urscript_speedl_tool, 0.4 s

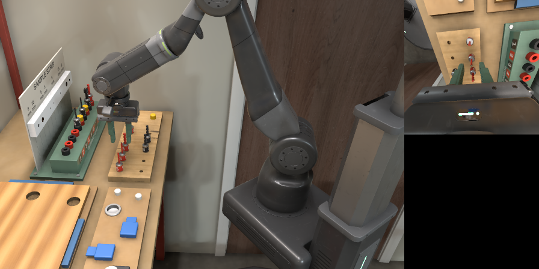R -211 662 932, 0 100 0, -100 0 1, 36. Camera 1615, 3 56 83, 100 -5 0

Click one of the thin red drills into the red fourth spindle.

speedl(in_tool([-0.001, 0.002, 0.119, 0.00, 0.00, 0.00]), a=5)
rq_move(172)
